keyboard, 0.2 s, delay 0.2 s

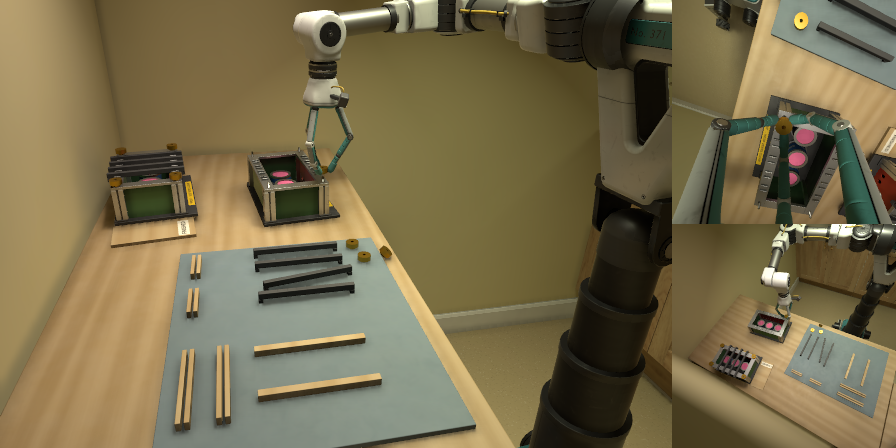R -27 397 1091, 0 100 0, -100 0 -5, 20, tips 0 -16 199, 13 8 199, -16 9 199. Base. Camera 521, 0 44 90, 100 -1 0

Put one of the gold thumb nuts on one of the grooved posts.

> f3 s1 x15
